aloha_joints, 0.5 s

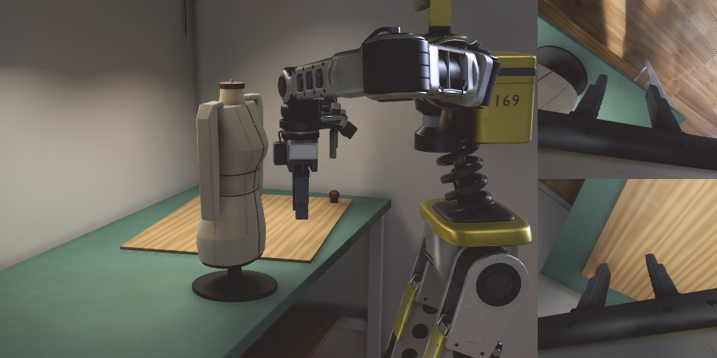R joints 106 122 -108 110 -99 89 -128, 195 -558 163, 0 0 -100, 89 46 0, 48. L joints 103 59 -107 133 -89 81 -107, 320 200 206, 0 0 -100, 0 100 0, 52. Torso joints 453. Base. Camera 428 1486 524, -4 -98 -20, -100 4 0
[1.797, 1.023, -1.870, 2.315, -1.552, 1.413, -1.864, 0.47, 1.851, 2.127, -1.887, 1.914, -1.732, 1.554, -2.234, 0.44, 0.453, 0.000, 0.000, 0.000]

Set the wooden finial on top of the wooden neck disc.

[1.798, 1.023, -1.869, 2.316, -1.551, 1.414, -1.864, 0.47, 1.896, 2.102, -2.053, 1.516, -1.727, 1.366, -2.508, 0.44, 0.453, 0.000, 0.000, 0.000]
